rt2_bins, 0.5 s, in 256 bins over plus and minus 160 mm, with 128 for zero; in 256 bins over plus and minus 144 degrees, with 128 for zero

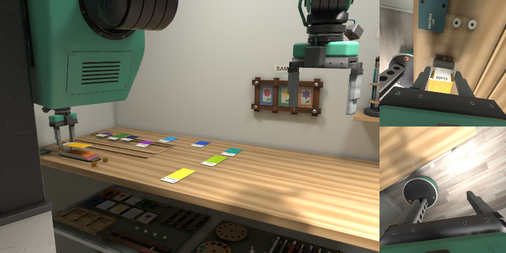R 362 -449 321, 0 0 -100, 0 -100 0, 110. L 231 617 60, -2 -6 -100, 95 30 -3, 57. Base. Camera -257 -757 424, 64 73 -22, 75 -66 -1

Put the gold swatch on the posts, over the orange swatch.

0 128 128 128 128 128 128 0 128 127 109 131 127 128 145 128 128 128
